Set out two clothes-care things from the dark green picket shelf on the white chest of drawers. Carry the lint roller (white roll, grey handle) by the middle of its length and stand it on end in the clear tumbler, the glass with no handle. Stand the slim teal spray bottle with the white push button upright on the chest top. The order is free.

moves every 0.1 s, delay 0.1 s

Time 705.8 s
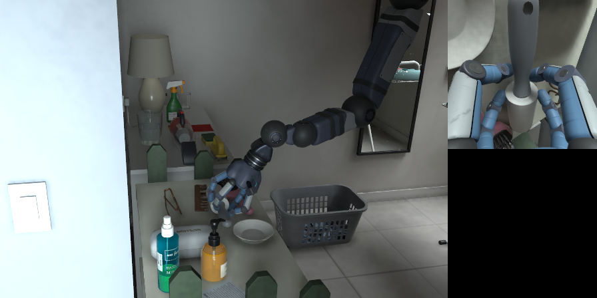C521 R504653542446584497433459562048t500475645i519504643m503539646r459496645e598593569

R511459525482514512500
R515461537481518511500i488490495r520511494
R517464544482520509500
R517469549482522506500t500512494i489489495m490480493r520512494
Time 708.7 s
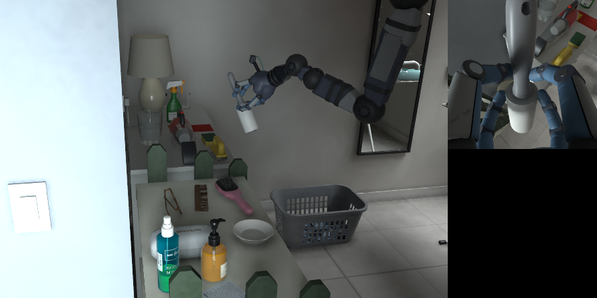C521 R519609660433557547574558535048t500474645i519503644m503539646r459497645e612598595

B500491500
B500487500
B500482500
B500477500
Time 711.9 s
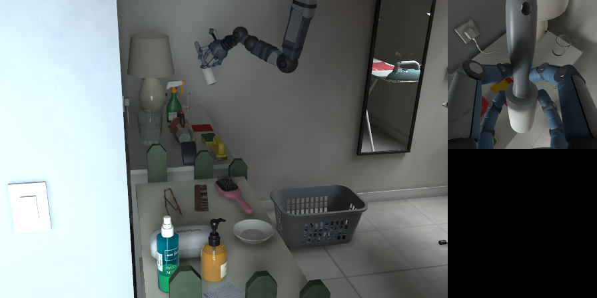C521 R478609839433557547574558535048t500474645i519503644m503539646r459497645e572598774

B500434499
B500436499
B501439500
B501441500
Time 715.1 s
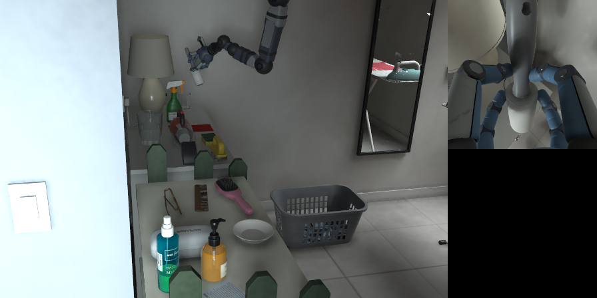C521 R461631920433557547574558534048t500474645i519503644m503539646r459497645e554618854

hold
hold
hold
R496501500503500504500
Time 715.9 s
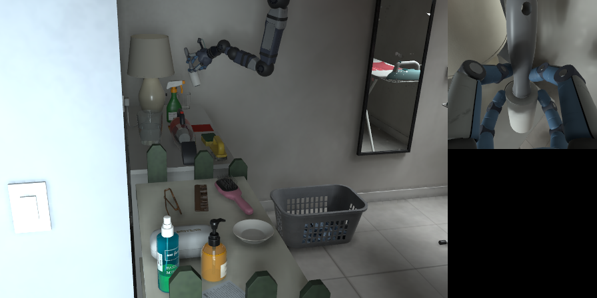C521 R457631921427546551567562540048t500474645i519503644m503539646r459497645e556620853

R486503501509499514500
R488503501509499513500
R491503500508499511500
R493502500507500509500
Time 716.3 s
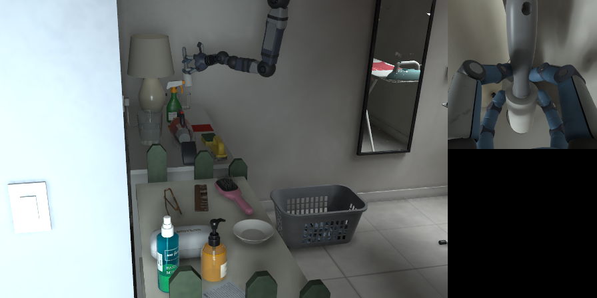C521 R451632922419524554553569549048t500474645i519503644m503539646r459497645e558620851

R494501501505500508500
hold
R500500500501500501500
hold
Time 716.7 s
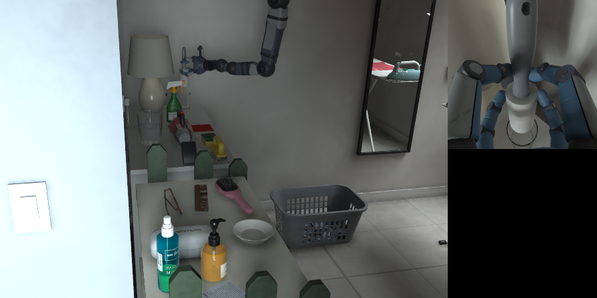C521 R449632922417511555546570555048t500474645i519503644m503539646r459497645e557620851

R500500500
R499502500
R499511501
R499522501
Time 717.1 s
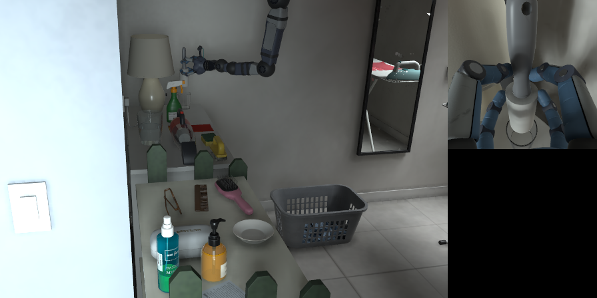C521 R449633922418511555546570555048t500474645i519503644m503539646r459497645e557620851

R499532501501500501500
R499536501
R500535500
R500532500t501514493r520515493
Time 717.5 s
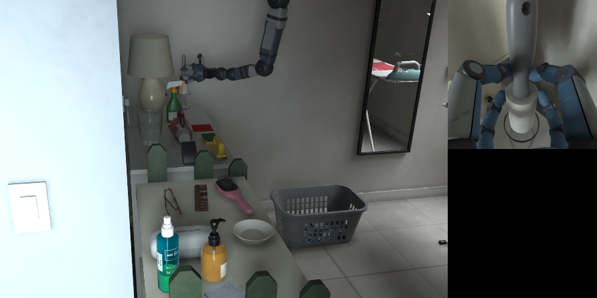C521 R448647922417509556545570556048t500474645i519503644m503539646r459497645e553620854

R500527500
R500523500
R500519500
R499516500
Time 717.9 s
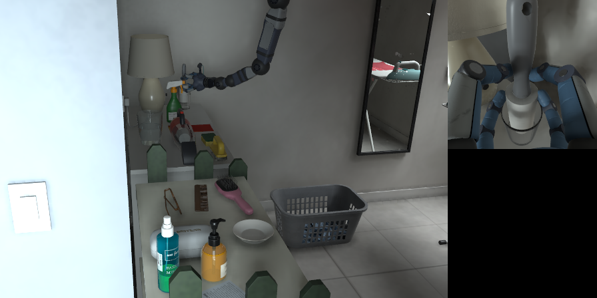C521 R448657922417509556545570556048t500475645i519503644m503539646r459497645e550619856

R499512501
R500509500499500499500
R500505500
hold
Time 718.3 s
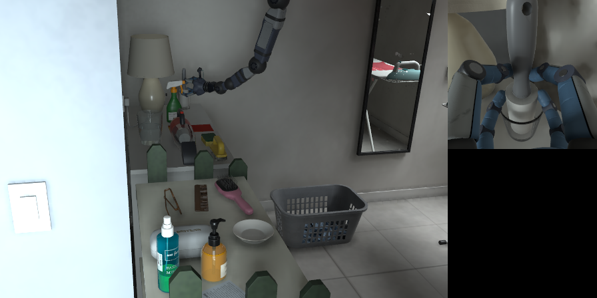C521 R448662922417510556546570555048t500475645i519503644m503539646r459497645e546618858

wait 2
Rt501510495i491494496m492484494r517508495
R500501500t500504499i497497499m497495499r505503499
Rt500499500i500499500m500501500r499500500
Ri501499500
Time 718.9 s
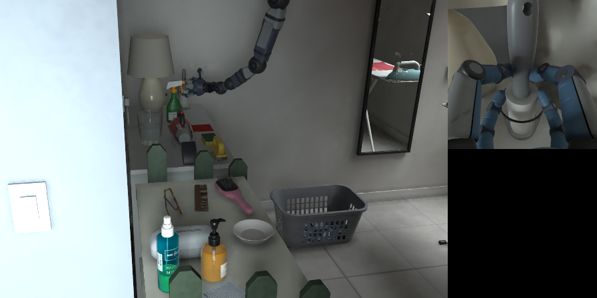C521 R448663922417511555546570555049t500475645i519504644m503540646r459497646e546618858

Rt500499500i501499500r499501500
Rt500499500i501499500m499501500
Rt500497500i503498500m499503500r497501500
Rt500490500i512497501m498507500r492503500
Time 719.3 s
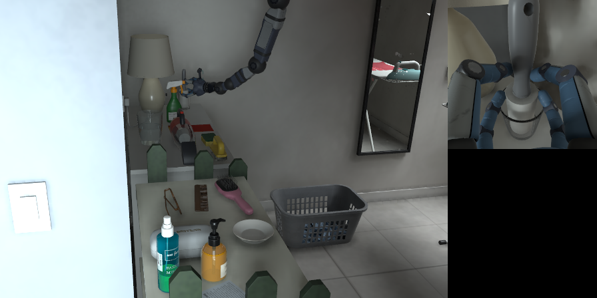C521 R448663922417511555546570555053t500473646i520505644m504541646r457496646e546618858

Rt500484500i521496502m497509500r489504501
Ri520497503m498506501r493503501
Rt500494501i512498502m498502501
Rt500500501r497503501
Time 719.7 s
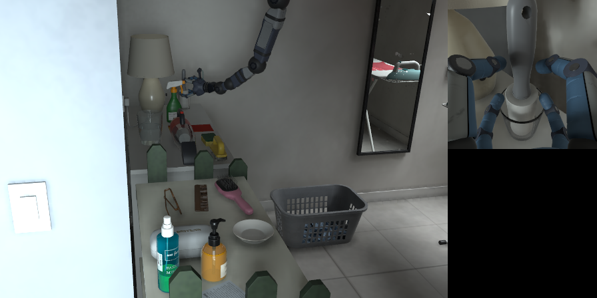C521 R448663922417510555546570555075t500458646i537501646m501549646r449498646e546618858

Rm499499500
Rm499499500
Rr497504500
Rm498499500
hold
Rr497504500
Rr497505500
hold
hold
Rr496505499
Rm498499499
hold
hold
hold
Rm499500500
hold
hold
Rm499501501r496505501
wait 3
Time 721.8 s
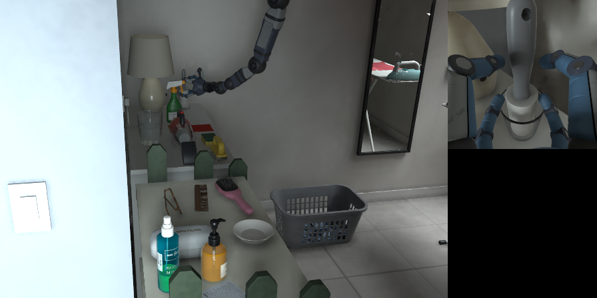C521 R448662922417510555546570555074t500458647i541500647m500548646r449500646e546618858

Rr496505500
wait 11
Rr496506499
hold
hold
hold
Rm500500499
Rr495505500
hold
hold
hold
R501501500m499501501r495505501
R501499500
R503497499m500500501
R509495495501500500500m500499500
R516493490m501498500r498502500
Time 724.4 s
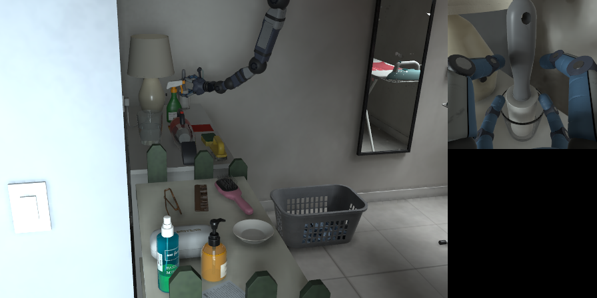C521 R448662922417511555546570555075t500458647i541500647m499549647r446502647e547618857

R520489487500500499500m500497500r500499500
R520484486500500498500m500497500r504496500
R520478487499500495500m500496500r505496500
R519473488498500493500r506497500
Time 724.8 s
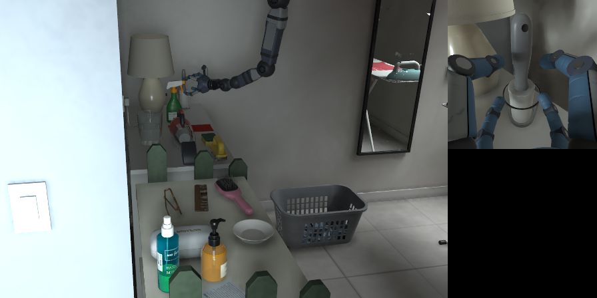C521 R456657917418512555547569555072t500458647i541500647m500546647r445503647e559621850

R516469489496501492500m500496500r505499500
R514467490496501491500r504499500
R512466492495501491500r504500500
R512466493494500491500
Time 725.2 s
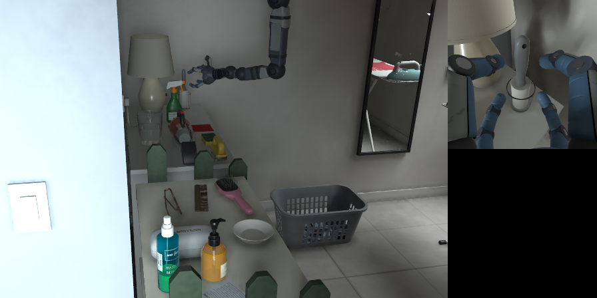C521 R463645912420525555556566551069t500458647i541500647m500543647r451500647e570621843

R511467494493500492500r503500500
R510468494493500492500r503500499
R508471494494500493500r504500499
R507475495494500494500
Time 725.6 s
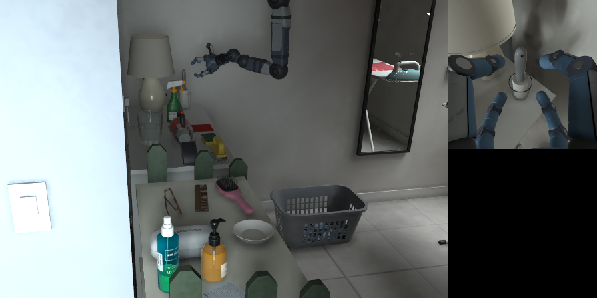C521 R468632909424540552564563545068t500458647i541500647m500542647r454500647e571621843

R507480496495500495500
R505483497496500496500
R503491498497500498500r501500500
R501497500
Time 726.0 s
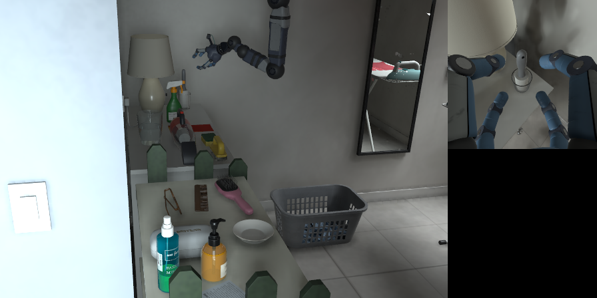C521 R471622907428549548568561540068t500458647i541500647m500542647r457500646e567621845

hold
R500500500
hold
B500501500
B500504500
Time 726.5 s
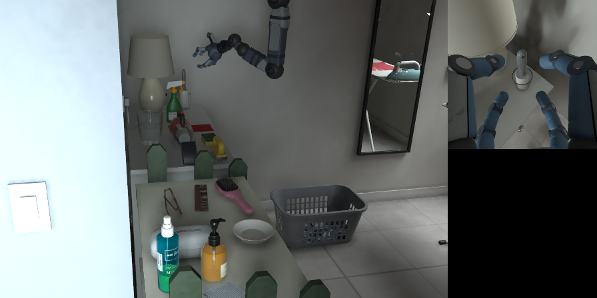C521 R471622907428550548568561539068t500458647i541500647m500542647r458500646e567621845

B500509500
B500513500
B500516500
B500519500
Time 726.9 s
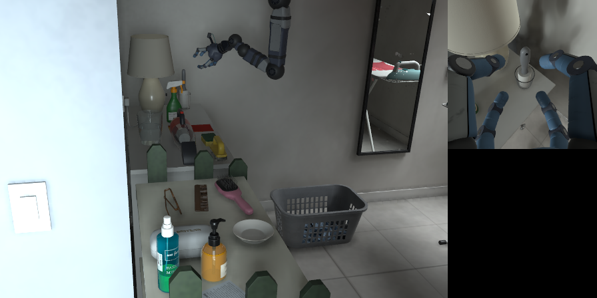C521 R472622903428550548568562539068t500458647i541500647m500542647r458500646e568621842

B500522500
B500525500
B500529500
B500533500
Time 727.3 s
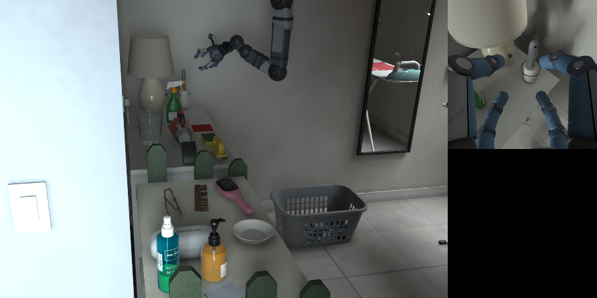C521 R474622893428550548568562539068t500458647i541500647m500542647r458500646e570621833

B500536500
B500538500
B500541500
B500545501
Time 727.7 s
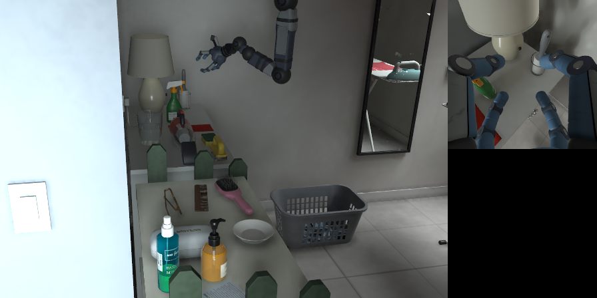C521 R477622878428550548568562539068t500458647i541500647m500542647r458500646e573621819

B500548501
B500550500
B500553500
B500555500
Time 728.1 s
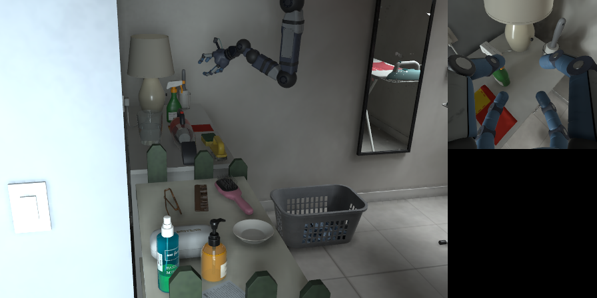C521 R482622855428550548568561539068t500458647i541500647m500542647r458500646e578621793

B500558500
B499560500
B499563500
B500565500
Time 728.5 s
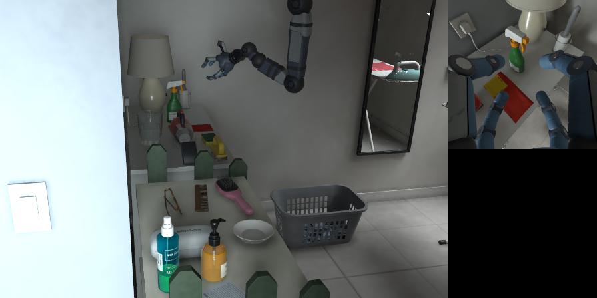C521 R487622833428550548568562539068t500458647i541500647m500542647r458500646e582621775

B500566500
B500568501
B500570501
B500572500
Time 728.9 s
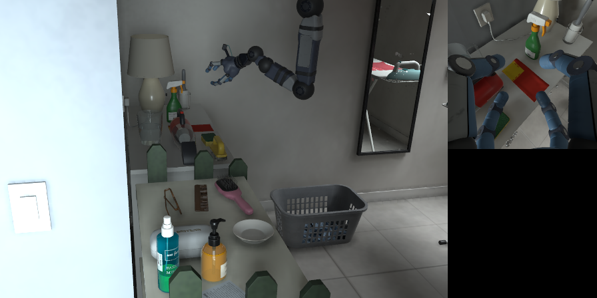C521 R493622805428550548568561540068t500458647i541500647m500542647r458500646e588621748

B500573500
B500574500
B500575500
B500576500
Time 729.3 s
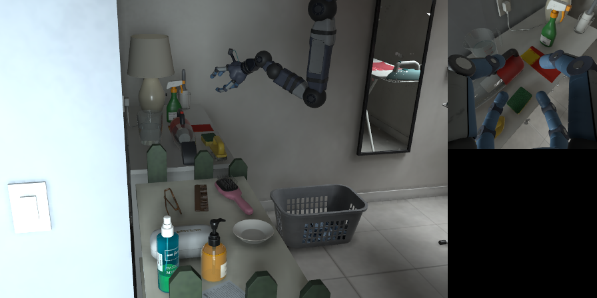C521 R500622775428550548568562540068t500458647i541500647m500542647r458500646e595621717

B500577501
B500577501
B500578500
B499578500
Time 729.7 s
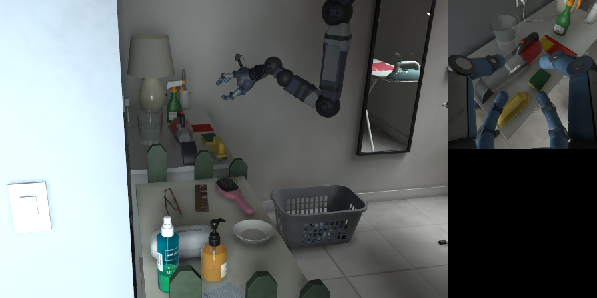C521 R506622742427550548568561540068t500458647i541500647m500542647r458500646e602621685

B499578500
B500578500
B500578500
B500578501
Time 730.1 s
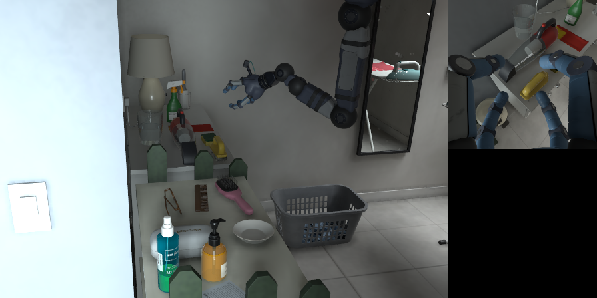C521 R514622710427550548568562540068t500458647i541500647m500542647r458500646e609621653

B500578501
B500577500
B500576500
B500575500
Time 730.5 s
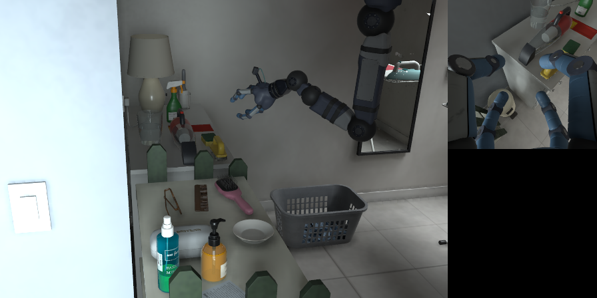C521 R521622677427550548568561540068t500458647i541500647m500542647r458500646e616621620

B500573500
B500572500
B500571501
B500570501
